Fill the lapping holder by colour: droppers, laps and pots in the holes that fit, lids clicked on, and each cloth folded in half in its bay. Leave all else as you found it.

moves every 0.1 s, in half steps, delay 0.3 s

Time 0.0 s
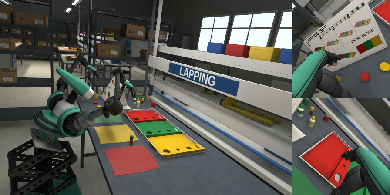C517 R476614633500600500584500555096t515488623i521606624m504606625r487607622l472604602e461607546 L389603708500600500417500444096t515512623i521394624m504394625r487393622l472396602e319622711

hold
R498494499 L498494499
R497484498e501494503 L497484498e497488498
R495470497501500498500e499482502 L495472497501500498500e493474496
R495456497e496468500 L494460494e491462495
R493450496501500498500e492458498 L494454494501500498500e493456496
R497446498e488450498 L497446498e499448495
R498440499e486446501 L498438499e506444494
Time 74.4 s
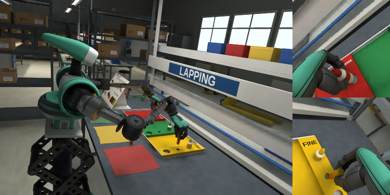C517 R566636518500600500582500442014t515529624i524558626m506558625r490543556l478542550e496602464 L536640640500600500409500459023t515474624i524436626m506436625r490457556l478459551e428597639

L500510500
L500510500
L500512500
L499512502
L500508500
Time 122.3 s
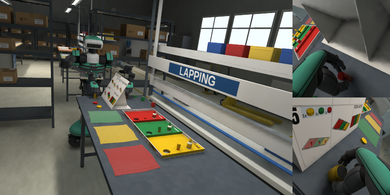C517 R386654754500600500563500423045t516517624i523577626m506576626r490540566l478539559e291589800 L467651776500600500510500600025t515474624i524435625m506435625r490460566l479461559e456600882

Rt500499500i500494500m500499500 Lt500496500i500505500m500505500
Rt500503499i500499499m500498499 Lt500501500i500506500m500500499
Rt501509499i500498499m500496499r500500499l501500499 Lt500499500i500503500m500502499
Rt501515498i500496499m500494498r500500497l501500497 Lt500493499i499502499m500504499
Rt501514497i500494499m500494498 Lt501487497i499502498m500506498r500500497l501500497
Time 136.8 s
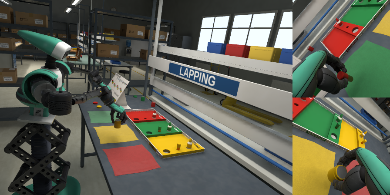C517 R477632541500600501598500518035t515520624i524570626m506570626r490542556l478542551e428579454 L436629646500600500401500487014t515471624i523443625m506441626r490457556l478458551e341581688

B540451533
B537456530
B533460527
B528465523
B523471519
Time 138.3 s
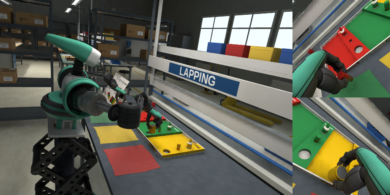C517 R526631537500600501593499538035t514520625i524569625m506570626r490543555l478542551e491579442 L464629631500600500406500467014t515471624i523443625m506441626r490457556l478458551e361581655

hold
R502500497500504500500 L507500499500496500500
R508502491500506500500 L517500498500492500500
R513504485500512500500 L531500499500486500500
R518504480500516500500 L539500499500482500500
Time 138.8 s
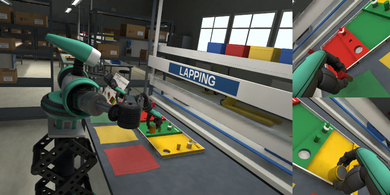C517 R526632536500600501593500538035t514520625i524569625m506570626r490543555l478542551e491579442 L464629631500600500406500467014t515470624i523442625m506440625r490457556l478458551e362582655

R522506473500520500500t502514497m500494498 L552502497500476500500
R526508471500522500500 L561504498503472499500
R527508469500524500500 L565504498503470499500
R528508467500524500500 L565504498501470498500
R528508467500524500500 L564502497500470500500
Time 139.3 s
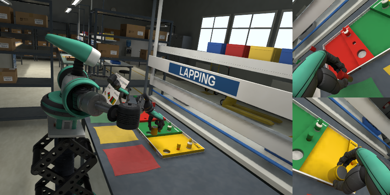C517 R530633532500600501596500527035t514520625i524569625m506570626r490543555l478542551e490579441 L472629631500600499411499455014t515470624i523442625m506440625r490457556l478458551e373588657

R528510467498524499500 L564502497500470500500
R528508467498524499500 L564502497503472499500
R527508469500524500500 L565504498503472499500e582510478
R527508469500524500500 L564506500501470498500
R527510469500524500500 L564506500501470498500
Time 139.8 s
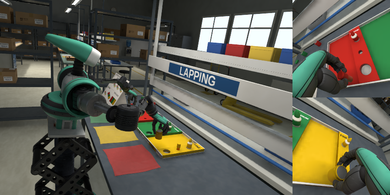C517 R537635524500600501600500507035t515520624i524569625m506570626r490543555l478542551e489580439 L489630630500600499426499433014t515470624i523442625m506440625r490457556l478458551e397597656

R528510467500524500500 L564510502500470500500
R527508469500524500500 L563510503500470500500
R523506472498522499500 L555512504500474500500
R519504479498518499500 L546510503501478498500
R514502483500514500500 L533506503501484498500
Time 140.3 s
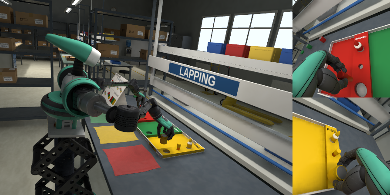C517 R544638515500600501599500483035t515520624i524569625m506570626r490543555l478542551e489581439 L507633630500600499448499415014t515470624i523442626m506440625r490457556l478458551e420600647

R510502487500510500500e502494504 L522504501501488498500
L512502500
hold
hold
hold
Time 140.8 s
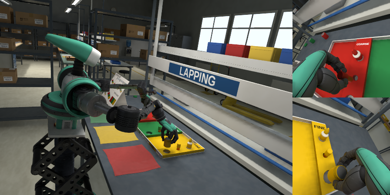C517 R548639510500600500596500471035t515520624i524569625m506570626r490543555l478542551e489581440 L516635631500600500461500408014t515470624i523442626m506440625r490457556l478458551e428600641

L499500502
L501504503502500501500
L502508504
L503510502504500500500
L502512501
L499512502
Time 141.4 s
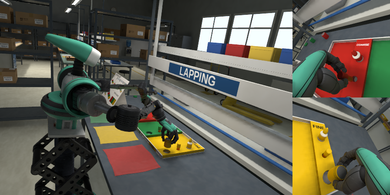C517 R548639510501600500596499470035t515520624i524569625m506570626r490543555l478542551e490581440 L517636631500600501462501407014t515470624i523442626m506440625r490457556l478458551e429601640

L501510503502500501500
L501510503
L502510501
L501512503502500501500
L501510503
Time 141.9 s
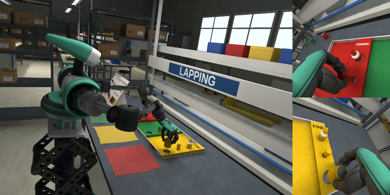C517 R548639510501600500596499470035t515520624i524569625m506570626r490543555l478542551e490581440 L518639632499600503462502407014t515470624i523442626m506440625r490457556l478458551e429602640

L500510500
L500510500
L500510500i499506498m500508497
L500510500e499498502
L500510500
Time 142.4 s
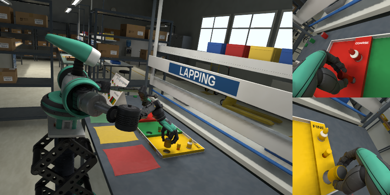C517 R548639510501600500596499470035t515520624i524569625m506570626r490543555l478542551e490581440 L518642632499600504462503408014t515470624i523442626m506440625r490457556l478458551e429603639

L499506502
L498504499
L498504499
L500506500
L499506502
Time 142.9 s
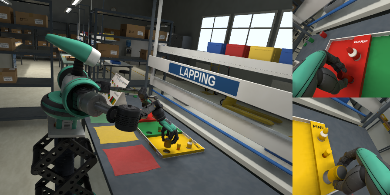C517 R548639510501600500596499470035t515520624i524569625m506570626r490543555l478542551e490581440 L518644632499600504462503408014t515470624i523443625m506440626r490457556l478458551e429603639

L500506500
L500504500
L500504500
Rt503514497 L499506502
L499508502
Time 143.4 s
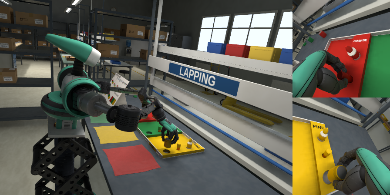C517 R548639510501600500596499470035t515520624i524569625m506570626r490543555l478542551e490581440 L518646632499600504462503408014t515470624i523443625m506440626r490457556l478458551e429604639

L499506502
L500504500
L500504500
Rt500514498 L500504500
L500504500
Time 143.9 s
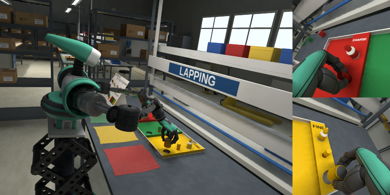C517 R548639510501600500596499470035t517520624i524570625m506570625r490543555l478542551e490581440 L518648632499600504462503408014t515470624i523443625m506440626r490457556l478458551e429604639

L500504500
L500498500
hold
hold
hold
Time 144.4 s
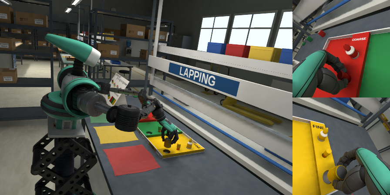C517 R548639510501600500596499470035t516520625i524570625m506570625r490543555l478542551e490581440 L518648632499600504462503408014t514470624i523443625m506440626r490457556l478458551e429605639

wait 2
Lt501488497i499505498
L499500502t500494498i500502499m500504498
Lt500501500i500499500m500499500
hold
Lt500501500i500498500m500498500
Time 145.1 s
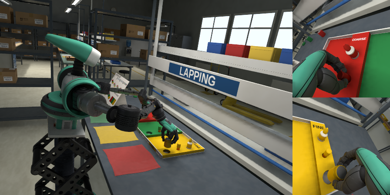C517 R548639510501600500596499470035t516520625i524570625m506570625r490543555l478542551e490581440 L518648632499600504462503408014t514470624i523443625m506440626r490457556l478458551e429605639

Lt500502500i500498500m500498500
Lt500503500i500496500m500497500
Lt500509500i500488500m500490500r500501502l500501501
Lt501513500i500483500m500485499r500502506l501502505
Lt501512500i500484500m500486499r500501504l500502504
Rt500515497 Lt501506500r500501503l501502506
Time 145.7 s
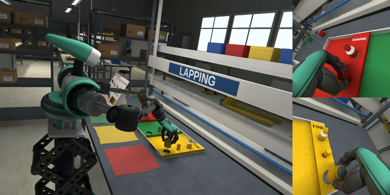C517 R548639510501600500596499470035t516520625i524570625m506570625r490543555l478542551e490581440 L518648632499600504462503408021t514474624i524440625m506437626r490457556l478458551e429605639

Lt500501500r500502503
Lr500502504l501500504
Ll500500502
Lr500500502l500500501
hold
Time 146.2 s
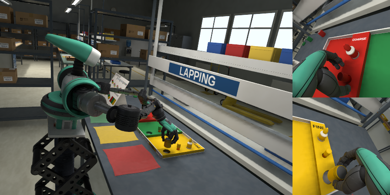C517 R548639510501600500596499470035t515520625i524570625m506570625r490543555l478542551e490581440 L518648632499600504462503408051t515486624i524421625m506421625r490460562l479461558e429605639

Lr500499501
L498494499r500499501
L498484499
L500472500
L500462500
L499450497
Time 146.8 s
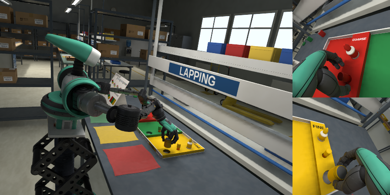C517 R548639510501600500596499470035t515520625i524570625m506570625r490543555l478542551e490581440 L518647632499600504462503408050t515486624i524421625m506421625r490460566l479461559e429604639

L497442498500502500500
L487446490500508500500
L472460480500516500500
L460476470500524500500
L451484465499528502500e460496530
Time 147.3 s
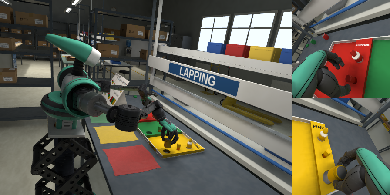C517 R548640510501600500596499470035t515520625i524570625m506570625r490543555l478542551e490581440 L517635632499600504460503408050t515486624i524421625m506421625r490460566l479461559e429600640

L448488461497530501500e458496529
L449488460497532501500e457496526
L449488460497532501500
L448488461499532502500
L448488461497532501500
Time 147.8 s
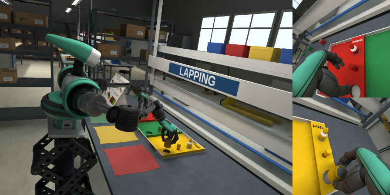C517 R548639510501600500596499470035t515520625i524570625m506570625r490543555l478542551e490581440 L506631623500600503439503420050t515486624i524421625m506421625r490460566l479461559e419600647

L448490461497532501500
L448488461497532501500
L448488461499532502500
L454490464499528502500
L461492468497524501500
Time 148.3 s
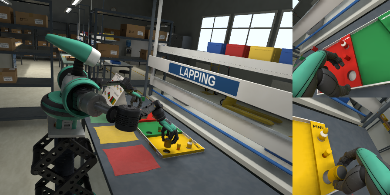C517 R548639510501600500596499470035t515520625i524570625m506570625r490543555l478542551e490581440 L494628614501600502421502438050t515486624i524421625m506421625r490460566l479461559e411599651

L470492476497518501500
L478494483499514502500e484488507
L487496490499510502500
L493498496
hold
